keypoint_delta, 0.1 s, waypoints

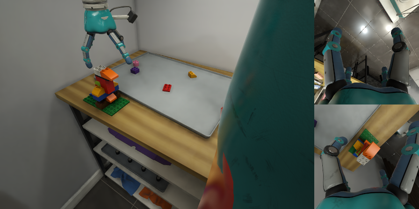R -152 187 450, 0 100 1, -61 0 -80, 110, tips 0 -61 123, 96 0 108, 0 62 123, -95 0 110. L -295 190 -511, 0 100 0, 53 0 85, 126, tips 0 73 123, 73 0 123, 0 -73 123, -73 0 123. Base. Head -58 40. Camera 376, 0 64 77, 100 0 0

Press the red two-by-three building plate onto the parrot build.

R599511552521500430481500566t500509500i500500501m500482500r499500499 L501500500499500500499500500 B501500500 E503499
